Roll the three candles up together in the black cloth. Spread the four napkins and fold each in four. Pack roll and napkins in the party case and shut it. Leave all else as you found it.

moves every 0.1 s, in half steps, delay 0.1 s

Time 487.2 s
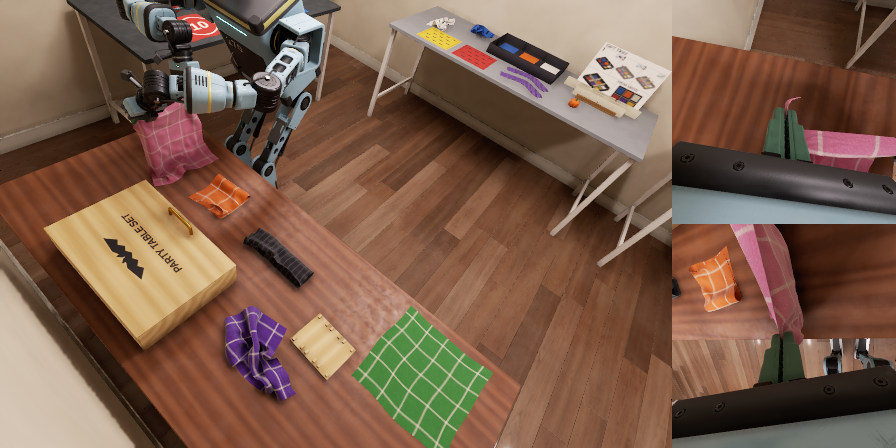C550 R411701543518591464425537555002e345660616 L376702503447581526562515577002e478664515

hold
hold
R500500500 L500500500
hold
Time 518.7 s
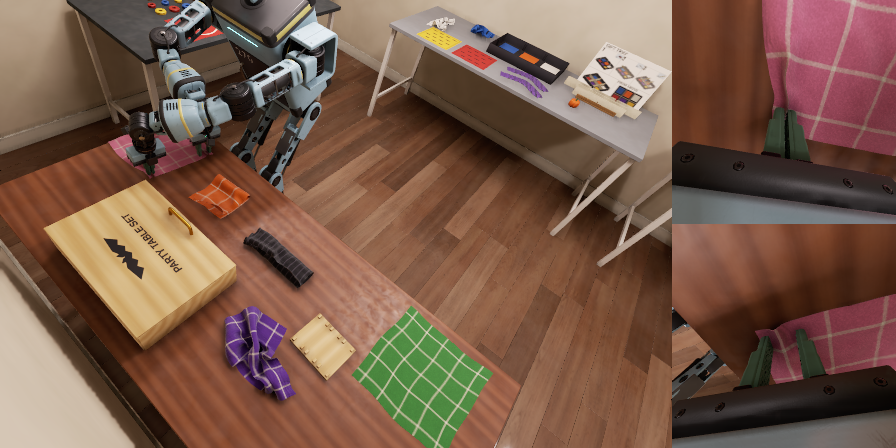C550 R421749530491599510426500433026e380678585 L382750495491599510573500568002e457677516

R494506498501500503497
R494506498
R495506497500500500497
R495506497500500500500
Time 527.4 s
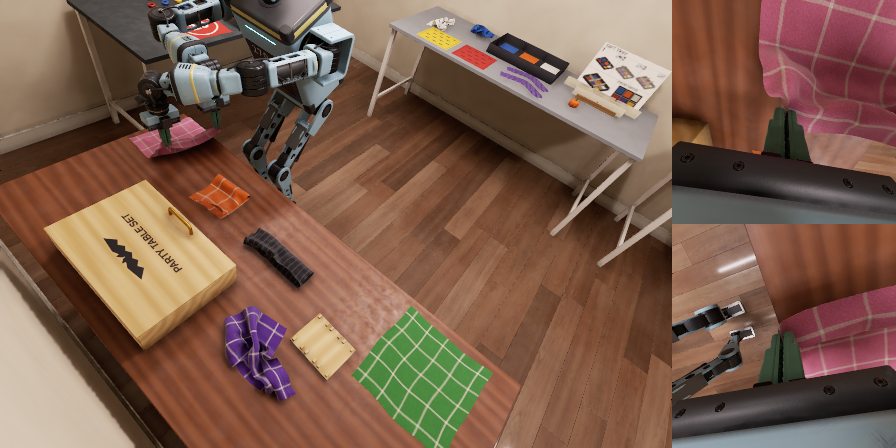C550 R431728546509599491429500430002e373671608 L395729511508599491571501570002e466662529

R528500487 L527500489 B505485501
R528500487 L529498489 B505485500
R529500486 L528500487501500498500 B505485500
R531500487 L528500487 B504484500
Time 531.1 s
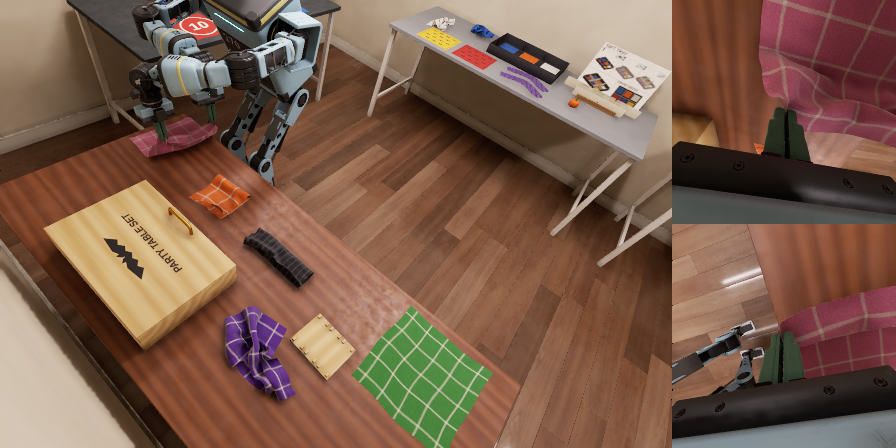C550 R426725550516597484430500429002e360671609 L391726514516597484570500571002e458655527

R483494518492498490500 L483494515490500490500
R487496513492500490500 L485494512491500492500
R489498509495500494500 L489496509493500493500
R493498507497500498500 L494498505
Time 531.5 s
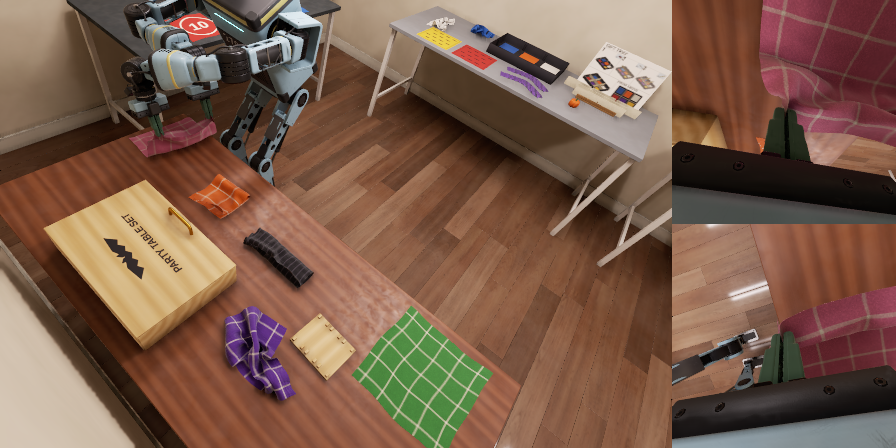C550 R423724553523595477430500429002e351674615 L387725518523595477570500571002e451655531

R498500503498500499500 L496500502498500499500
L500500500
hold
hold
R500500500
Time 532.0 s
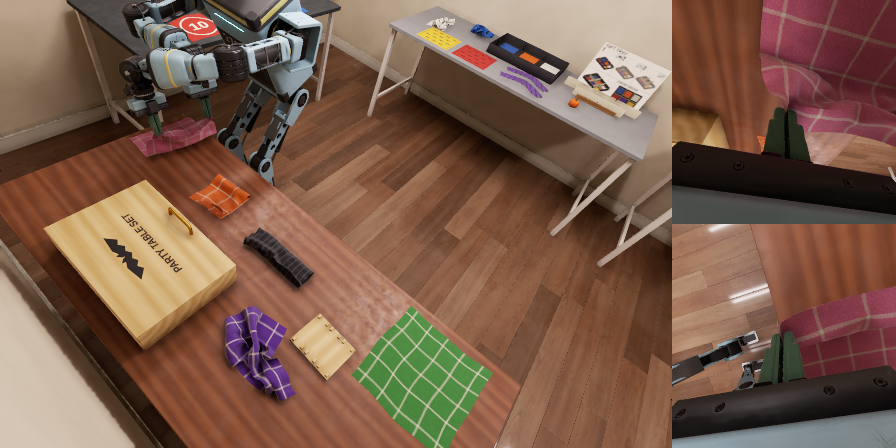C550 R422723554524594476430500429002e349674617 L387725518524594476570500571002e449655533

hold
B500495500
B499487499
B498479499
B498474499
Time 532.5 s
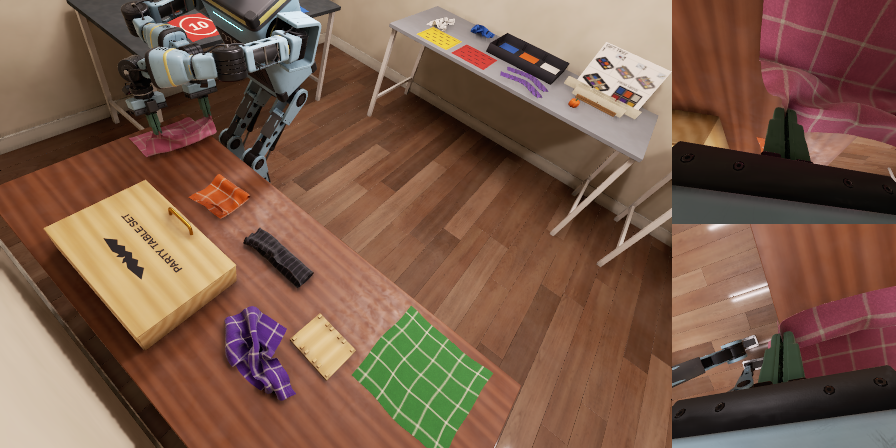C550 R420724556524594477430500429002e347674618 L385725520524594476570500571002e447655534

B498472499
B498473499
B498478499
B499486499
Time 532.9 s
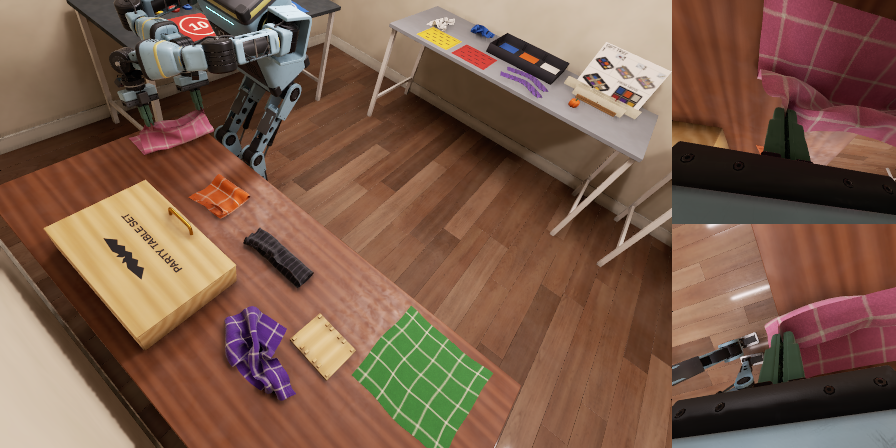C550 R410723566524594476430500429002e337674629 L374725530524594476570500571002e436655544

hold
hold
hold
hold
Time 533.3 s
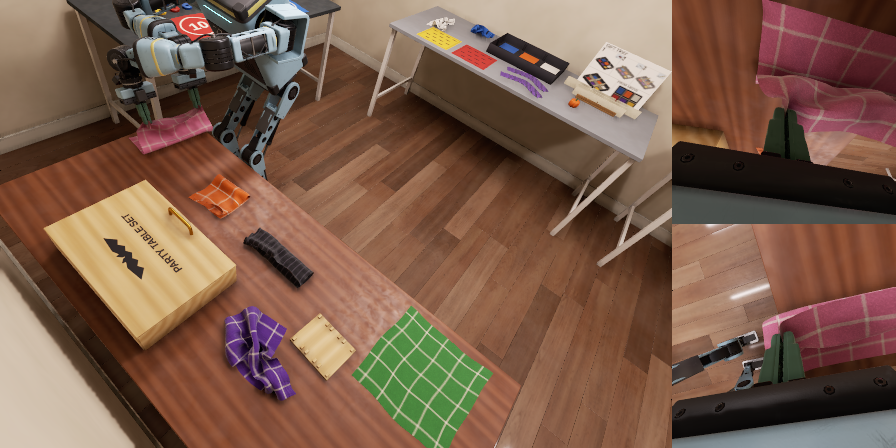C550 R409724566524594476430500429002e336674629 L374725530524594476570500571002e435655545

hold
hold
hold
hold
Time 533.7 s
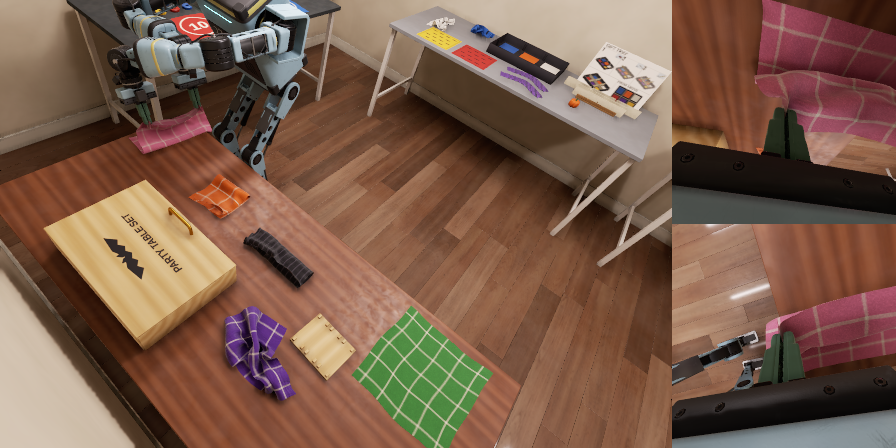C550 R409723567524594476430500429002e336674630 L373725531524594476570500571002e435655545

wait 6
R503500499 L503500499 B500500499
R506500499500498500500 L508500496500498500500 B500500497
R509500497500496500500 L514500493500496500500 B500500493
R514500493500496500500 L520500489500496500500 B500500489
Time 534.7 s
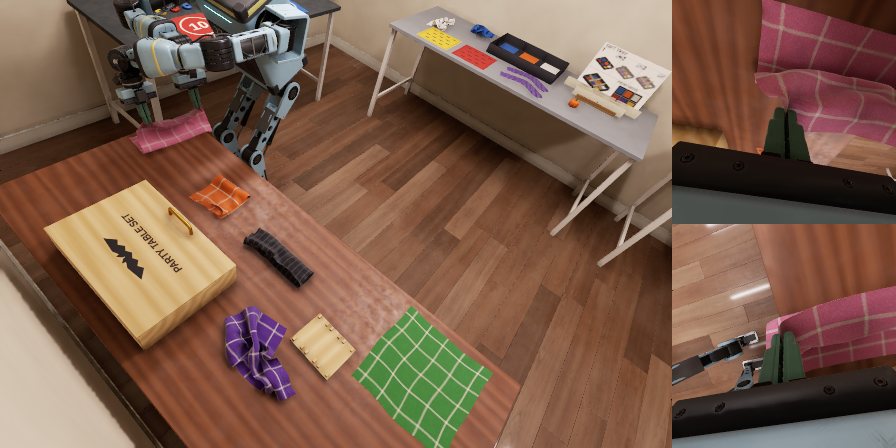C550 R409723567524594476430500429002e337674630 L374725531524594476570500571002e436655544

R520500492500496500500 L526500486500496500500 B500500486
R523500491500494500500 L532500485500494500500 B500500484
R526500491500492500500 L536500483500492500500 B500500482
R528500490500492500500 L540500481500490500500 B500500480
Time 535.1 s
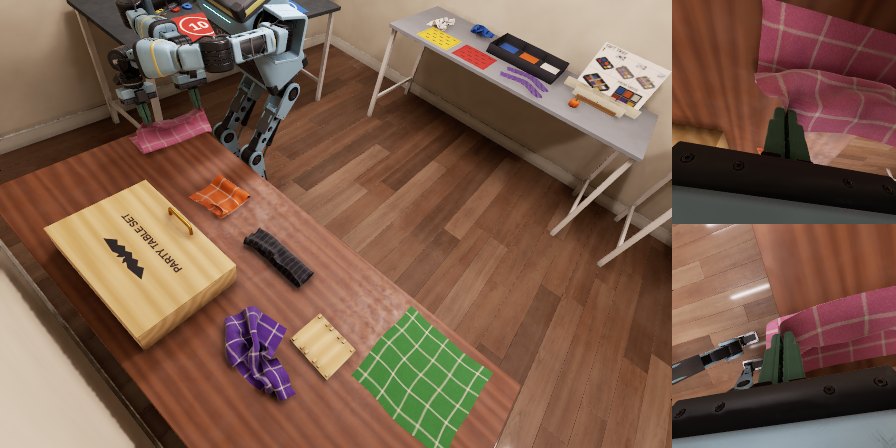C550 R409723566524594476430500429002e338675631 L374725531524594476571500571002e436654542

R530500491500492500500 L541500479500490500500 B500500479
R531500490500492500500 L542500478501492498500 B500500478
R531500490500490500500 L543500479501492498500e536488483 B500500478
R531500490500490500500 L542500480500492500500e536486483 B500500478
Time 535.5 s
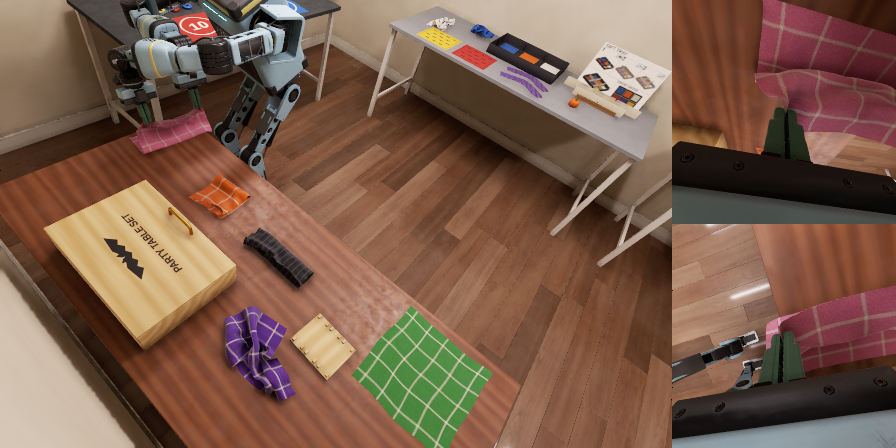C550 R409723566524594476430500429002e342675635 L374725530525594476570500571002e435653537

R528500490500492500500 L540500481500492500500e536492483 B500500479
R526502491500494500500 L536502483500492500500e533500484 B500500481
R523500491500494500500 L530500484500492500500 B500500483
R519500493500494500500 L526500486500494500500 B500500486
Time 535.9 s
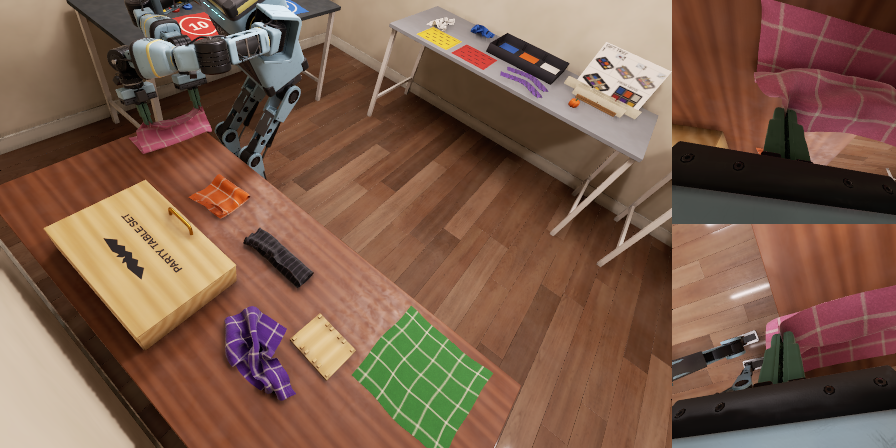C550 R409724566524594476429500429002e345675638 L374725531524594476570500571002e434652534

R515498496498494499500 L522500489500496500500 B500500489
R511500495 L516500491500496500500 B500500492
R507500497500498500500 L508500496 B500500495
hold
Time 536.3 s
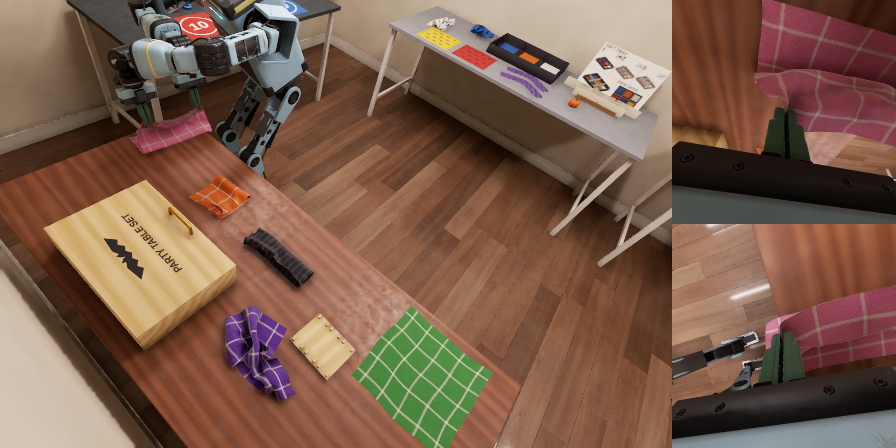C550 R409723566525594476430500429002e346675639 L374725531524594476570500571002e434652533

hold
hold
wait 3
R499502502498500499500 L499502502498500499500
R496504502496500495500 L499502502496500495500
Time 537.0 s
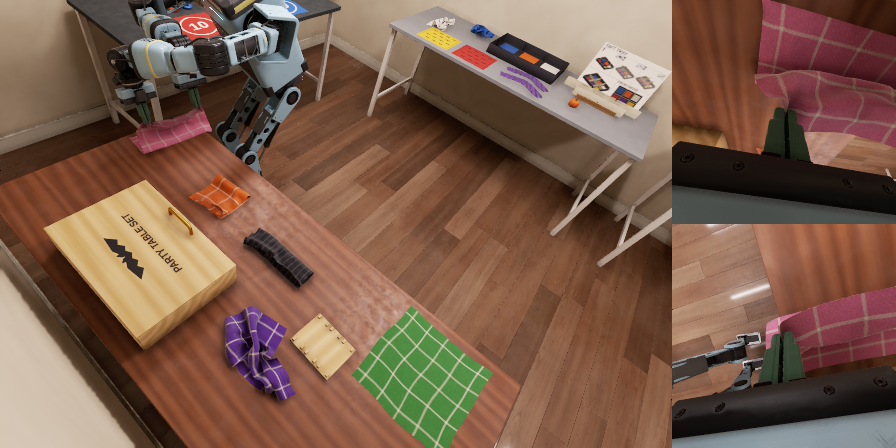C550 R409723567525594476430500429002e346675639 L373725531524594476570500571002e434652533

R495506504493498493500 L496504502493498493500
R494506505491498489500 L492506504490498490500
R492508509487498487500 L492510504486500485500
R489510509484498484500 L489510505484498484500
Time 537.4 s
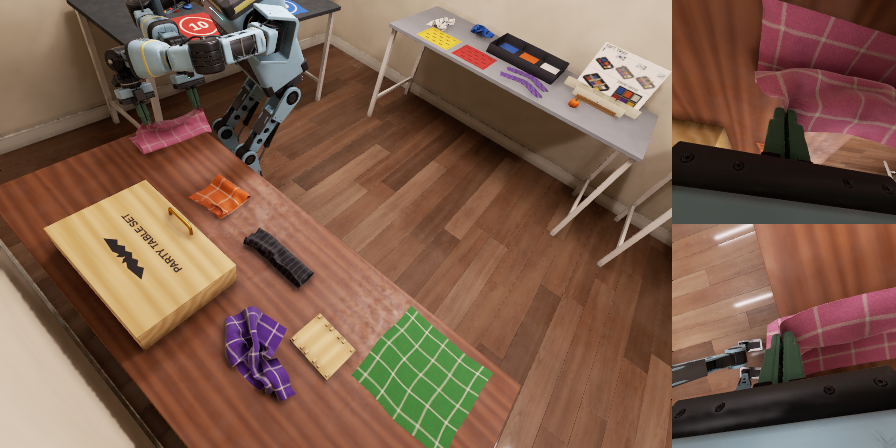C550 R407725568532590470431500428002e341680644 L372726531532590469570500572002e427653536

R488512511484498482500 L488510507482498483500
R489512509484498482500 L489510505484498482500
R489512509484498484500 L491514506485498483500
R490514510484498484500 L490514508484498484500
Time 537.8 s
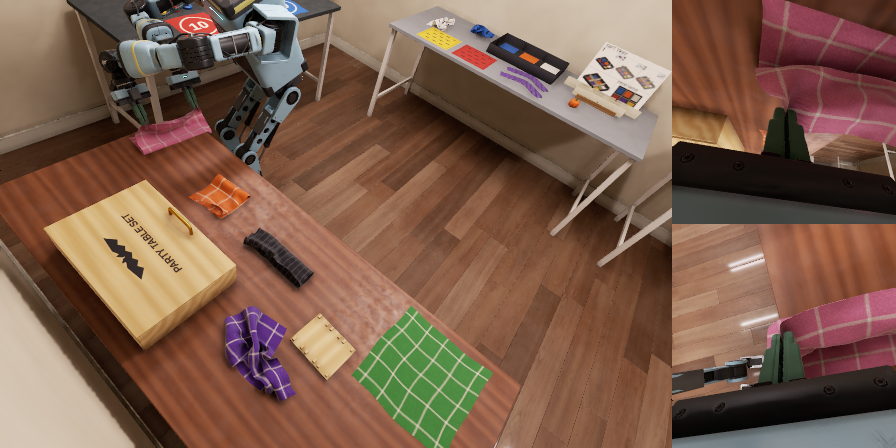C550 R405727569542582461431500427002e335686652 L370728532542581460569500573002e419655541

R490516510485498483500 L490516508484500484500
R490518510485500483500 L490518508484500484500
R490518510485500483500 L490518508486500485500
R490518510487498484500 L490520508486498485500
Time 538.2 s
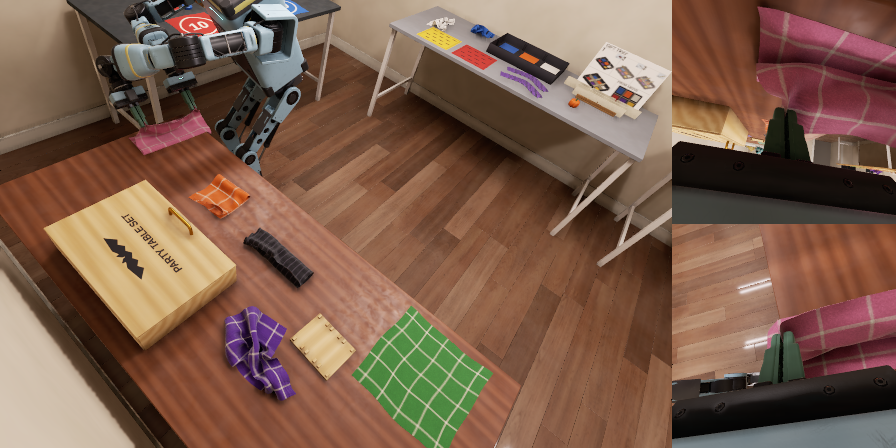C550 R403731572552571452432500427002e331695661 L368732534552571452568500573002e410660549

R489518509486498485500 L490520508486498485500
R489518509486500485500 L490520508487500484500
R490516510487500487500 L491516506487500487500
R493514507489498488500 L491512506488500489500
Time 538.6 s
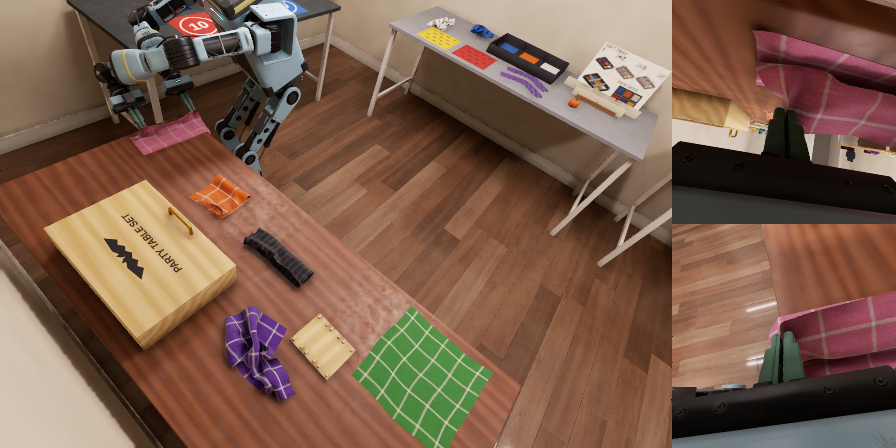C550 R400734574559559446432500426002e330703670 L366736536559559446568500574002e403668558

R495510504493498493500 L495508504491500492500
R496508502496500495500 L496506502496500495500
hold
L499502502
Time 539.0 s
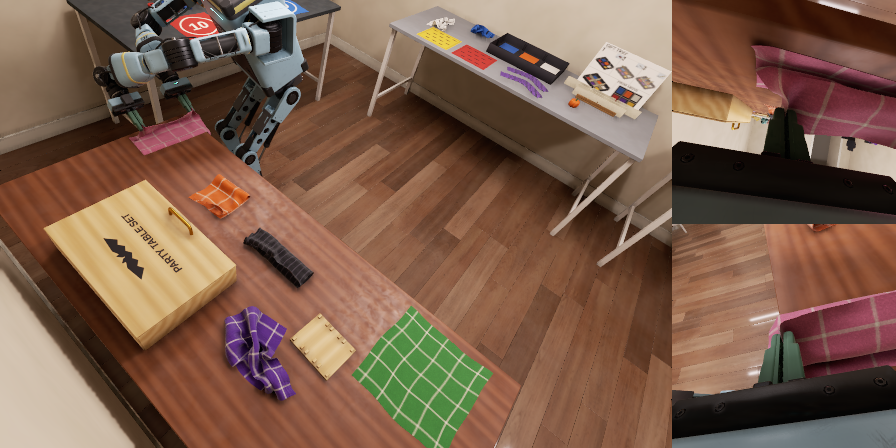C550 R399737575563553443433500426002e330707676 L365737537562553443567500574002e399673565

hold
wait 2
R504494498 L504494498
R508486496e496488488 L509486494
R511478491502500501500 L512478489502498501500e508470481
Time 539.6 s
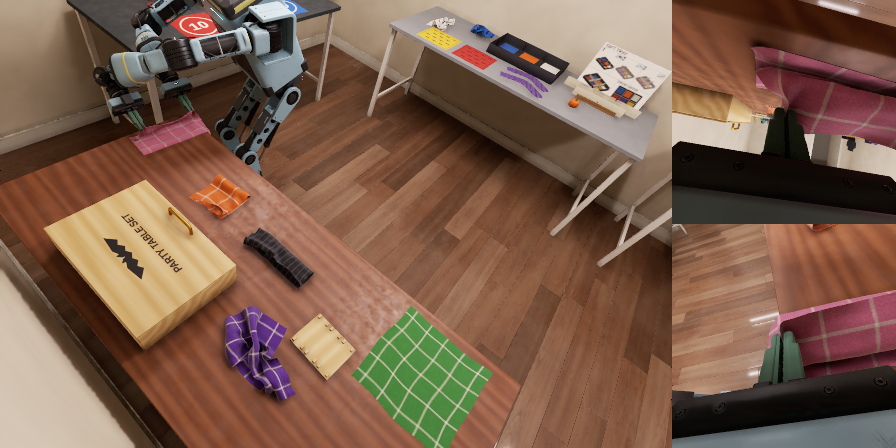C550 R399736574563553443433500426002e330706674 L365737536562553443567500574002e400671563

R513474487502500504500 L515472486e513464477
R516470487 L516468487502500501500
R517470485503500502500 L518472488503500502500
R517468485 L517468485
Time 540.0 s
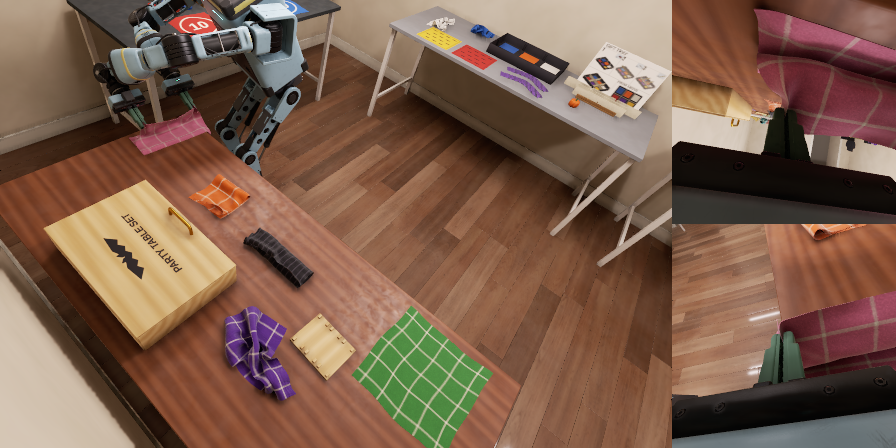C550 R403730572562555444433500426002e330702669 L368731534562555444567500574002e403664557

R517470485501500503500 L517470485502498501500
R517472485501500503500 L517472485503500502500
R518474484502500504500 L517474485503500502500
R521478480 L522478481502500504500
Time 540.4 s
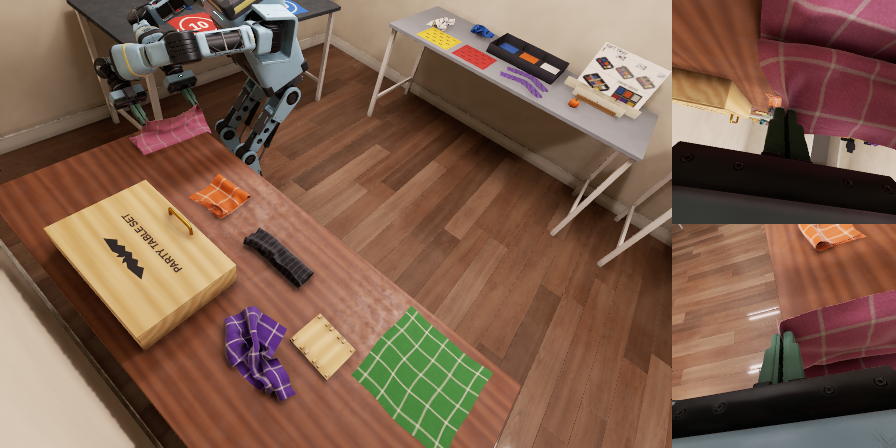C550 R406723569561557445433500426002e332698663 L372724530561557445567500574002e408658551

R523482480503500502500 L526482479502500504500
R525484478505500503500 L526484479503498502500
R525486478 L525484478503498502500
R525490478502500504500 L525488478503500502500
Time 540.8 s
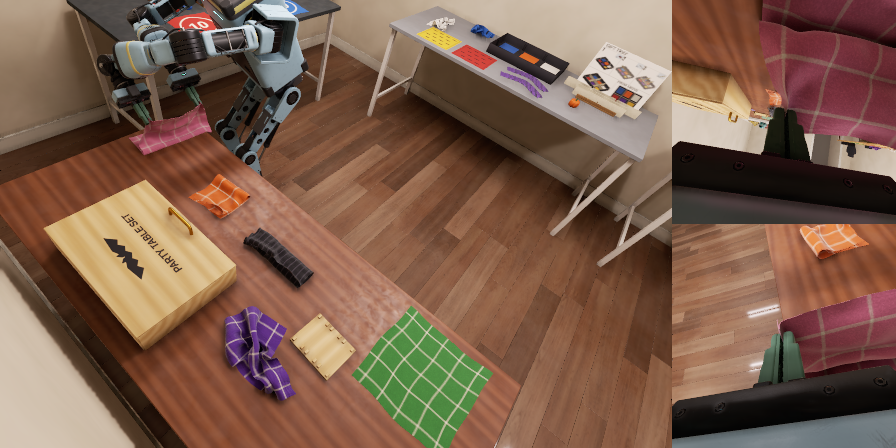C550 R411720565560560446433500426002e335696658 L377721527560559446567500574002e413655547

R525494478502500504500 L526494479502500504500
R527500477502500504500 L527502477502500504500e525486481
R527510477502500504500 L526510476503500502500
R525516478502500504500 L525514478503500502500
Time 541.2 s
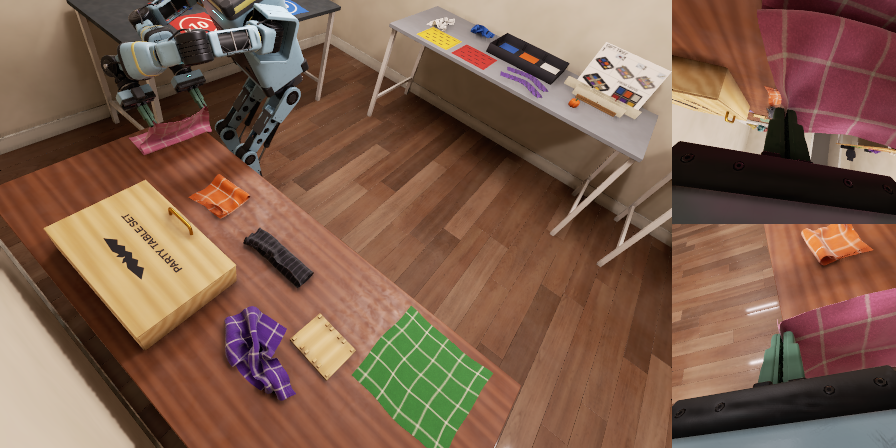C550 R417718560558562447433500426002e340694651 L382720522558562447567500574002e419652542

R525518478 L525518478
R523520480502500501500 L523520480501500503500
R520522482e521500483 L521524483
R513520487 L516522487
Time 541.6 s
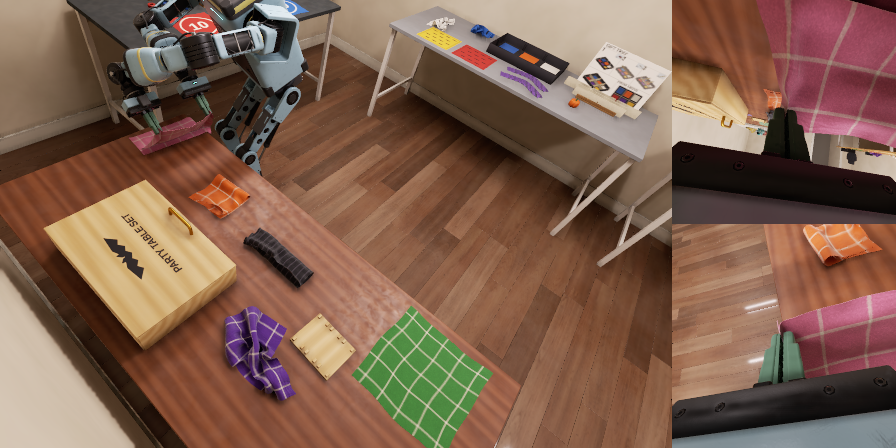C550 R423723555557564449433500426002e347694645 L388724517557564448567500574002e425653537

R510514492 L511516491
R505508496
hold
hold
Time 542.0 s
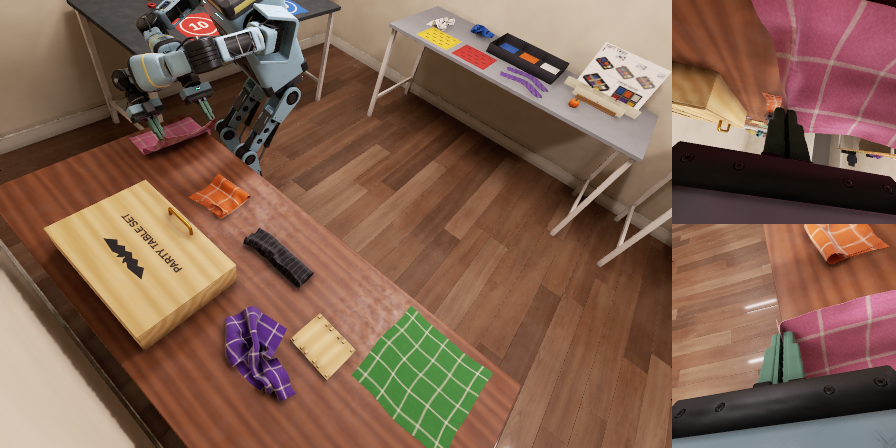C550 R425725553557564448433500426002e349695645 L390727515557564448567500574002e426654537

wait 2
R498500503 L497500501
R494500505 L495500504
R490500508498500499500 L489498509499500497500
R487498513498500496500 L485498512498500496500
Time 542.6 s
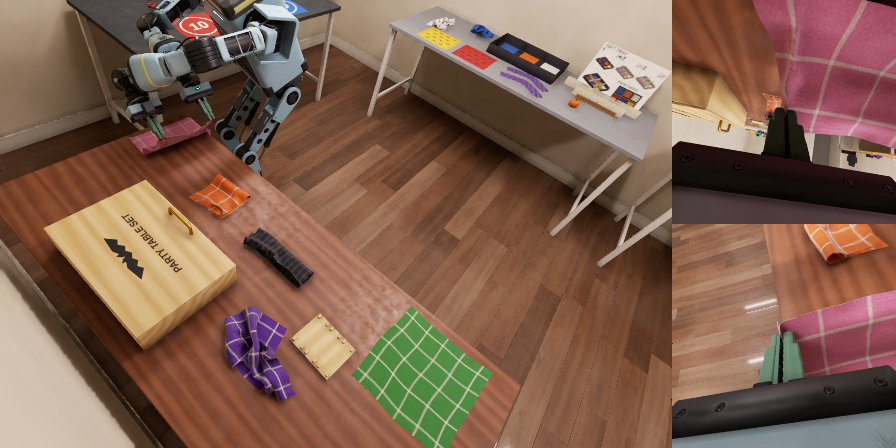C550 R424726554557564448433500426002e348695645 L390727515557564448567500574002e426654537

R483496515496500495500 L482498516496500495500
R480496518496500495500 L480496518496500495500
R479498520496500495500 L478498519496500495500
R478502519496500495500 L478502519495500497500
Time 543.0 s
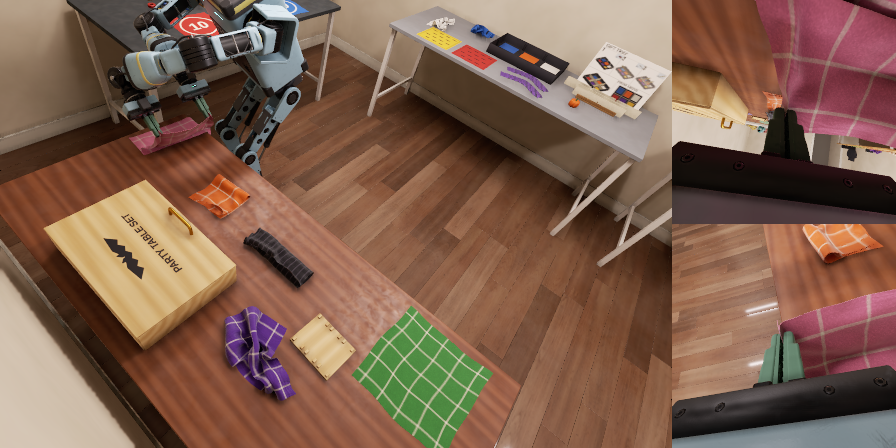C550 R420725557559561447433500426002e344697649 L386726519559561447567499574002e421655540

R479504517496500495500 L479504517495500497500
R480506518496500495500 L479506517498500496500
R480508518498500496500 L479508517498500496500
R480510518498500496500 L478510519495502497500
